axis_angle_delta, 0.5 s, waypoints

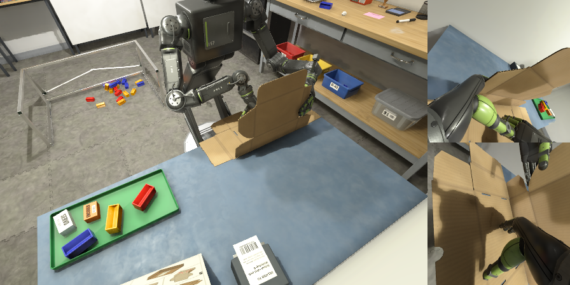R 438 -23 21, 11 -28 -95, 76 65 -11, 96, tips 15 -12 123, 20 106 124, 3 109 126, -13 107 122, -28 104 102. L 523 115 141, -7 -98 -21, -98 4 17, 96, tips 15 12 123, 22 -104 125, 4 -106 126, -12 -108 121, -28 -105 102. Base. Camera 1045 -552 760, -60 31 -74, 50 87 -4

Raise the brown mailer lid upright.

right position: -0.7 0.4 -0.6; rotation: -0.62 -0.06 -0.78 6.3; thumb: 0.0 0.1 0.1; index: 0.3 -0.1 0.1; middle: 0.4 0.1 -0.1; ring: 0.0 0.0 0.0
left position: -6.3 0.7 -4.5; rotation: 0.00 -0.92 -0.39 23.4; thumb: 0.0 0.0 0.0; index: -0.1 -0.2 -0.1; middle: 0.0 0.0 0.0; ring: 0.0 0.2 0.1; little: 0.0 0.0 0.0
base: 0.0 0.0 0.0
